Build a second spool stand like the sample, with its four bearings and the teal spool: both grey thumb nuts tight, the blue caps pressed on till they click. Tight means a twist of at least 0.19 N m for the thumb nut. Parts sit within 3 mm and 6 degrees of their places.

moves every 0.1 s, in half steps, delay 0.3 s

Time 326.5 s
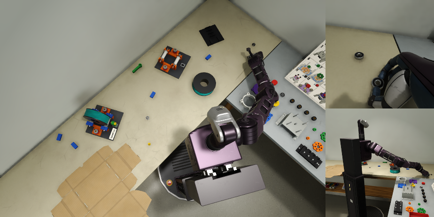C573 R643827444481587546592500539009t515523591i515553592m506537553r492534548l482534543e631770349

R413486490490464486500
R413492490490464486500r500501500
R411492489490464486500t500507496i502491495e492494512
R410492491488464485500t499503498i501494497
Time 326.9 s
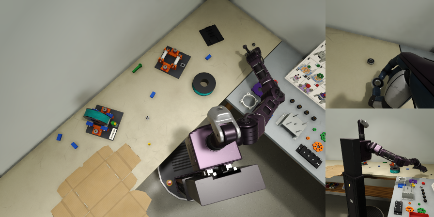C573 R632817442480590539585496553009t515523591i515553592m506537553r492535547l482535542e635766347

R413492490488464485500i501495497
R413492490490464486500t500502498
R411492489490464486500t500502498
R411492489490466486500i501495498l500500501
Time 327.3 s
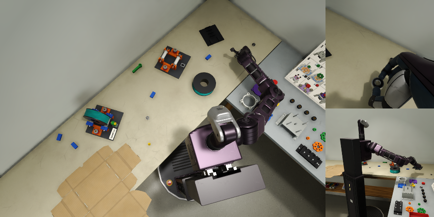C573 R614816440482595526568493573009t514523591i515553592m506537553r492536547l482535542e633766349

R411494489490466486500
R411492489490464486500
R413494490488464485500e464494529
R411492489488464485500e460492531
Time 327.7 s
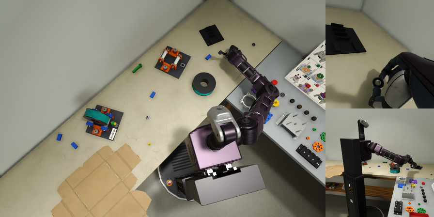C573 R596815438486598515546493588009t514523590i515553592m506537553r492536547l482535543e628766353

R411492489491466485500e457494529
R412494488496468481500
R417494488500468478500
R422494487505470477500
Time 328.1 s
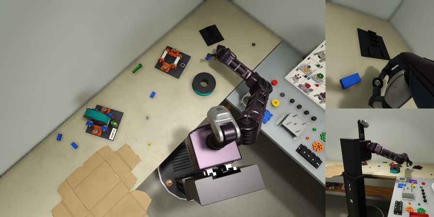C573 R578813436495600505522497598009t514523590i515553592m506537553r492536547l482535543e620766359

R427494488508470477500
R427494488509470475500
R429496487510472473500
R429496487512474474500
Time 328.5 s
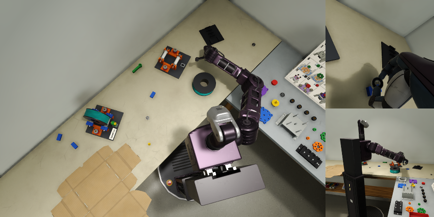C573 R562813434509600504498496600009t514523590i515553592m506537553r492536547l482535543e610766364

R428496486512474474500e451494513
R429496487512472474500
R431494488512472474500
R431496485512472474500
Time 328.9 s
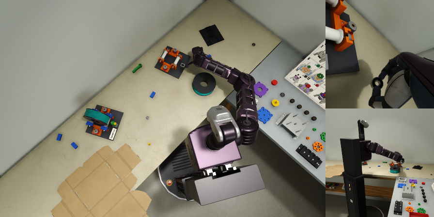C573 R548812432525596515477491597009t514523590i515553592m506537553r492536547l482535543e600766367

R432496486512472474500
R431496485512472474500
R431496485511474476500
R431496485509474475500
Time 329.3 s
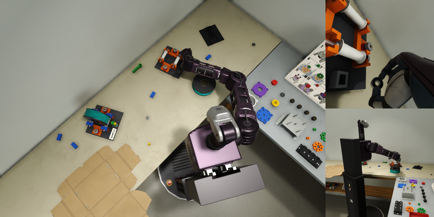C573 R534811430538588529456489589009t514523590i515553592m506537553r492536547l482535543e589765369

R429496487510472473500e442488498
R432498486512472474500e443488496
R432498486512472474500
R432496486512472474500
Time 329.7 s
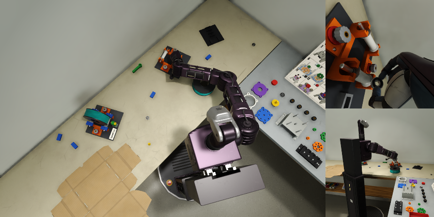C573 R520810428546577544438492578009t514523590i515553592m506537553r492536547l482535543e577765369

R435496486511472476500
R441498488510476478500
R447498489509478479500
R456498490508482484500e465506484
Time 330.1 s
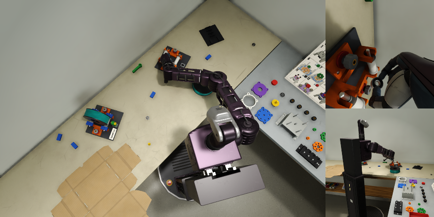C573 R506809426549564559423500564009t514523590i515553592m506537553r492536547l482535543e565763367

R467498492506486487500e477508485
R483498493504492493500
R493498496502496497500
hold
